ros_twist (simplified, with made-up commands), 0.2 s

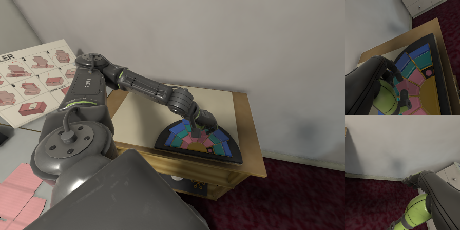R 520 -205 257, 0 0 -100, 100 0 0, 96, tips 15 -12 123, 21 106 124, 4 106 125, -13 107 122, -28 104 102. L 383 176 65, 0 1 -100, -84 54 0, 10, tips 17 -29 107, 18 -63 108, 6 -45 63, -10 -42 56, -22 -42 51. Base. Head 44 49. Camera 78 55 536, 47 46 -75, 70 -72 0

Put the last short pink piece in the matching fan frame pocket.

right_twist: {linear: {x: 0.001, y: -0.002, z: -0.001}, angular: {x: 0.00, y: 0.00, z: 0.00}}
right_gripper: {position: 0.096}
right_thumb: {thumb_x: 0.000, thumb_y: 0.000, thumb_z: 0.000}
right_index: {index_x: 0.000, index_y: 0.000, index_z: 0.000}
right_middle: {middle_x: 0.000, middle_y: 0.000, middle_z: 0.000}
right_ring: {ring_x: 0.000, ring_y: 0.000, ring_z: 0.000}
right_little: {little_x: 0.000, little_y: 0.000, little_z: 0.000}
left_twist: {linear: {x: -0.054, y: -0.177, z: -0.014}, angular: {x: -0.01, y: -0.01, z: -0.43}}
left_gripper: {position: 0.000}
left_thumb: {thumb_x: 0.000, thumb_y: 0.000, thumb_z: 0.000}
left_index: {index_x: 0.000, index_y: 0.000, index_z: 0.000}
left_middle: {middle_x: 0.000, middle_y: 0.000, middle_z: 0.000}
left_ring: {ring_x: 0.000, ring_y: 0.000, ring_z: 0.000}
left_little: {little_x: 0.000, little_y: 0.000, little_z: 0.000}
cmd_vel: {linear: {x: 0.000, y: 0.000}, angular: {z: 0.00}}
head: {pan: 0.00, tilt: 0.00}
